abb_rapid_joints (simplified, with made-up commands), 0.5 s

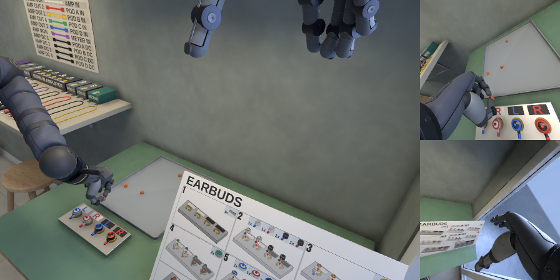R joints 120 33 -75 104 87 -103 69, 480 -100 582, 0 0 -100, 100 0 0, 96, tips 15 -12 123, 21 106 124, 4 106 125, -13 107 122, -28 104 102. L joints 20 72 -73 132 9 -91 130, 310 355 68, 1 -1 -100, -55 -84 0, 0, tips 17 -35 106, 19 -56 107, 6 -44 70, -10 -41 62, -22 -40 56. Torso joints 780. Base. Camera 350 -301 618, 34 80 -49, 93 -37 6
T_ROB_R: MoveAbsJ [120.2,33.5,-74.6,103.7,87.1,-102.6,69.2], v10, fine, tool0;
T_ROB_R: g_MoveTo 96.0;
T_ROB_R: Set_thumb [14.9,-12.0,123.1];
T_ROB_R: Set_index [21.1,105.6,124.2];
T_ROB_R: Set_middle [4.0,106.3,125.3];
T_ROB_R: Set_ring [-12.5,106.7,121.6];
T_ROB_R: Set_little [-28.2,104.4,102.2];
T_ROB_L: MoveAbsJ [20.2,72.1,-73.1,132.4,9.0,-91.1,129.8], v10, fine, tool0;
T_ROB_L: g_MoveTo 0.3;
T_ROB_L: Set_thumb [17.5,-34.7,106.2];
T_ROB_L: Set_index [19.0,-56.1,107.4];
T_ROB_L: Set_middle [6.3,-43.9,69.6];
T_ROB_L: Set_ring [-9.5,-41.1,61.6];
T_ROB_L: Set_little [-21.5,-40.2,55.7];
Set_torso [779.6];
Set_base [0.0,0.0,0.0];

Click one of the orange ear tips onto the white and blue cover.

T_ROB_L: MoveAbsJ [11.8,72.1,-70.6,134.8,16.0,-102.0,154.0], v200, fine, tool0;
T_ROB_L: g_MoveTo 0.0;
T_ROB_L: Set_thumb [18.3,-36.5,104.8];
T_ROB_L: Set_index [19.3,-54.3,106.5];
T_ROB_L: Set_middle [6.2,-43.9,70.1];
T_ROB_L: Set_ring [-9.5,-41.2,61.5];
T_ROB_L: Set_little [-21.3,-40.2,55.6];
Set_base [0.0,0.1,0.0];
